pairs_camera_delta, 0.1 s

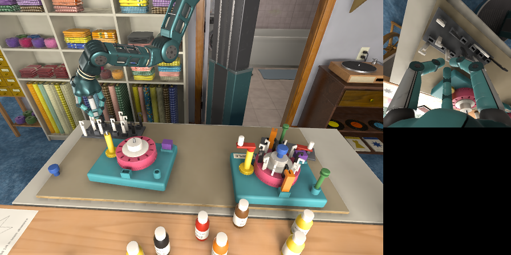R -375 -55 808, 0 80 60, 100 0 0, 12, tips 0 -14 152, 12 7 152, -12 7 152. Base. Camera 559, 0 -80 -59

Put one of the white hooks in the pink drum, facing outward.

position x=+0 y=+8 z=+4 rotation rx=-0.5 ry=-0.3 rz=+0.4 grip=+1 thumb thumb_x=+0 thumb_y=+0 thumb_z=+0 index index_x=+0 index_y=+0 index_z=+0 middle middle_x=+0 middle_y=+0 middle_z=+0 | base forward=+0 left=+0 turn_left=+0.0
